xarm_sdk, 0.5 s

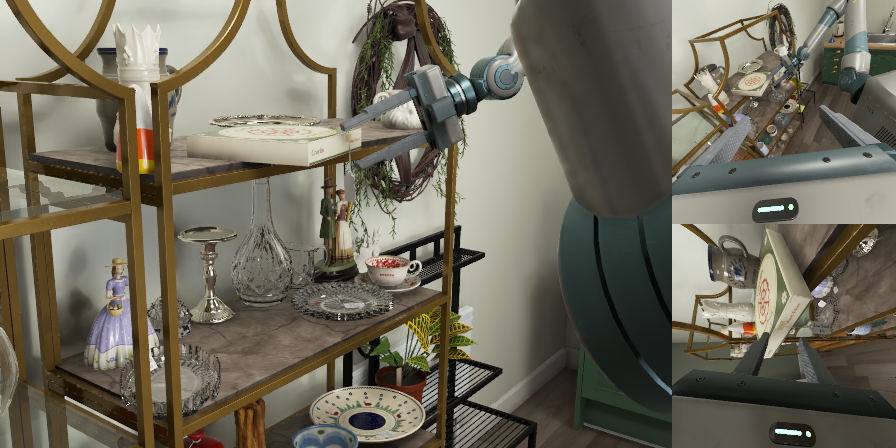R 458 -491 387, 91 13 -40, -39 -5 -92, 56. L 454 36 625, -12 -87 -48, -99 16 -5, 128. Camera 633 686 541, -12 -97 -23, -99 12 1
right.set_servo_cartesian([457.6, -491.4, 386.8, -113.3, 0.2, -82.1])
right.set_gripper_position(370)
left.set_servo_cartesian([454.4, 35.5, 624.9, -174.6, -61.1, -103.8])
left.set_gripper_position(850)

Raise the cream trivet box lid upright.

right.set_servo_cartesian([467.3, -475.4, 387.1, -113.2, 0.2, -80.1])
right.set_gripper_position(104)
left.set_servo_cartesian([453.3, 35.6, 625.3, -174.6, -61.1, -103.8])
